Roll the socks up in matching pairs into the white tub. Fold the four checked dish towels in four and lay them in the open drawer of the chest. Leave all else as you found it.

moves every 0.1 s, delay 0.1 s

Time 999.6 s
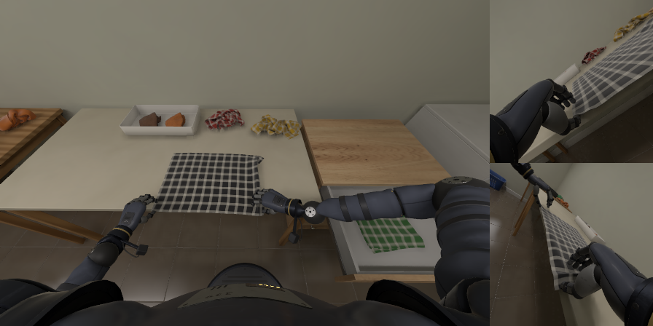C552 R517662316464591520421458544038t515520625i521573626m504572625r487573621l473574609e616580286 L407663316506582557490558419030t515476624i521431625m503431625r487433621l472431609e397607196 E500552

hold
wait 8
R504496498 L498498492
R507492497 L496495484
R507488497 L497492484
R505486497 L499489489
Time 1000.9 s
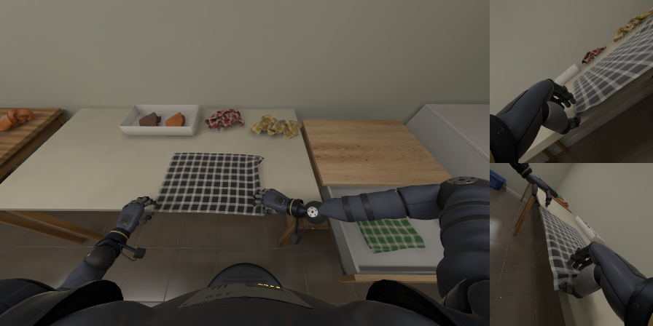C552 R518661315464591520421458544037t515521625i521573626m504573625r487573621l473575609e618578285 L406662313506582557490558419026t515474624i521433625m504433625r487432621l472430609e397605193 E500552

R503483499 L500483496
R500481500 L501478501
R498482501 L503478504499502500500
R497485500500498499500 L505482505498504501500t500501500i500499500m500499500r500498500l500499500
R495490499499496497500 L506488508497509502500
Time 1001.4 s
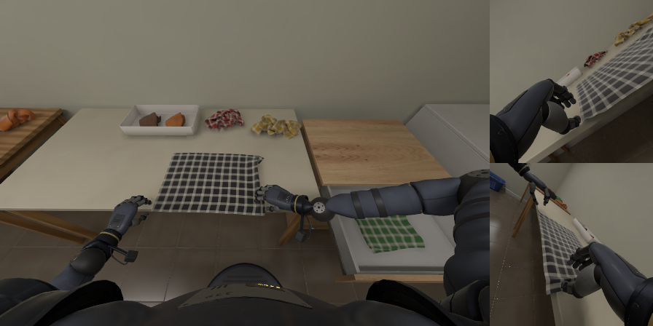C552 R519651315464591521421458544037t515521625i521573626m504573625r487573621l473575609e620570286 L406651311507582556488557419026t515474624i521433625m504433625r487432621l472430609e390596192 E500552

R493494499498494496500t500499500r500501500 L508492510495514503500t500502500i500498500m500498500r500498500l500498500
R489495498498494495500 L509495514494516503500
R486496497498493494500m500501500l500501500 L512495518493517503500t500502500i500498500m500498500r500498500l500498500
R484496495498493494500 L515495521493517504500l500498500
R483497495498494495500i500501500 L516496522494517504500t500502500i500498500m500498500r500498500l500498500
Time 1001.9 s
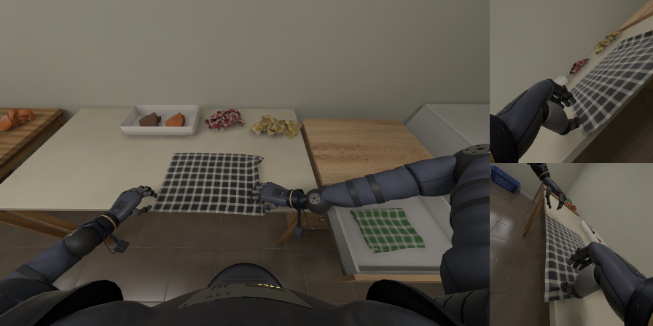C552 R515648314469594515414466537037t515521625i521573626m504573625r487574621l473575609e614562295 L411648317515587546466549419030t515476624i521431625m504431625r487430621l472428609e373582208 E500552

R485497495498495496500 L513497518496513502500
R489498496499497497500 L508497513497508502500
R491498496500497498500 L507498510497506501500
R491499496499497498500 L508498510498506501500
R491499497499498498500t500499500r500501500 L508499510498506501500t500501500i500499500m500499500r500499500l500499500e499495520
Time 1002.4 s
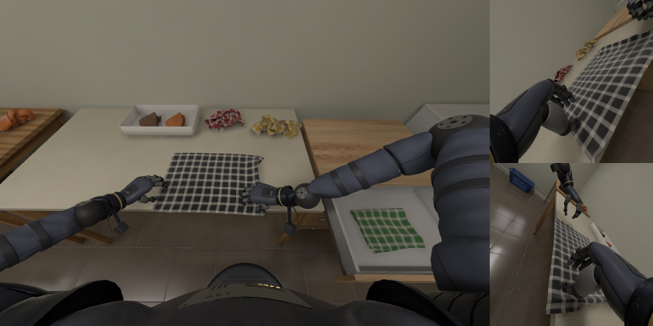C552 R507647311475596510408473530038t515521625i521574626m504573625r487574621l473576609e601553305 L418647326520592534447539425034t515478624i521429625m504429625r487428621l472426609e365569234 E500552

R490499497499498498500 L508499511498506501500e500497518
R490499496499498498500 L507499511498506502500e500496518
R490499496500498498500 L508498511498506502500e501499517
R490500496500497498500 L508499511498505501500e502502516
R490500496499497498500 L509499512498506501500t500501500i500499500m500499500r500499500l500499500e503504516
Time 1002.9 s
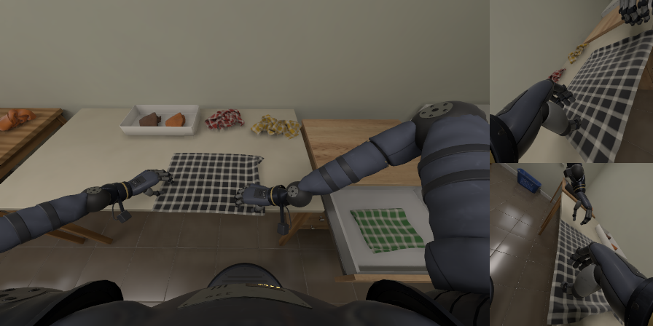C552 R502646309478597508406477526039t515520625i521574626m504573625r487575621l473576609e592550310 L422646332521594529437535430036t515478624i521428625m504428625r487427621l472426609e365569243 E500552

R485499495499497498500 L513499518497508502500
R480499493499496497500m500501500l500501500e471493510 L517499523496510502500t500502500i500499500m500498500l500498500
R478499492499496497500 L517499525496510502500
R478499492499496497500 L516499524496510503500i500499500r500499500
R479499493499496497500 L517498523496509502500
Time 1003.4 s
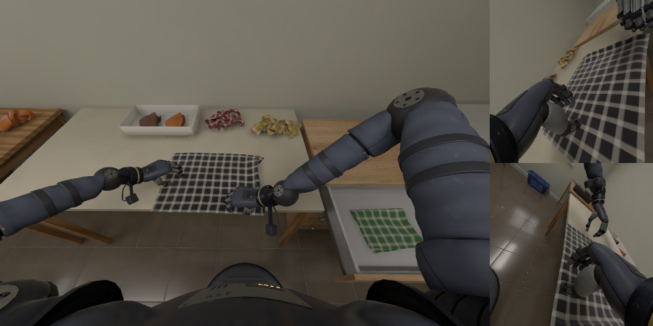C552 R493646305483598504404482520039t515520625i521574626m504574625r487575621l473576609e577546315 L430646342521596519426528440039t515480624i521427625m504426625r487426621l472424609e370574257 E500552

R481499493499497497500 L516498521497508502500
R489500495 L511499513498505501500
R496500498 L504499505500502501500
hold
hold
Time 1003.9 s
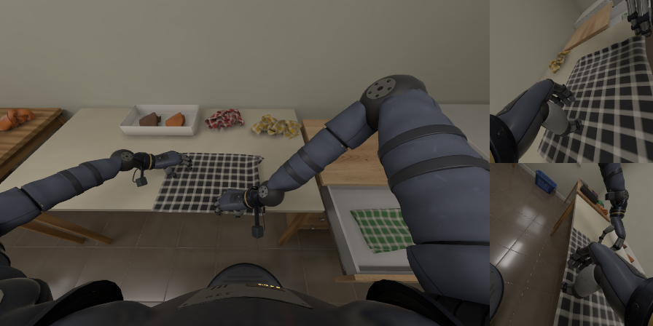C552 R487646303486599503402486517040t515520625i521574626m504574625r487575621l473577609e568543316 L435646349520597513419524446040t514480624i521426625m504426625r487425621l472424609e374577265 E500552

R500500500500499500500 L500500499
B509500499
B524500499
L500501503 B538500499
B544500500
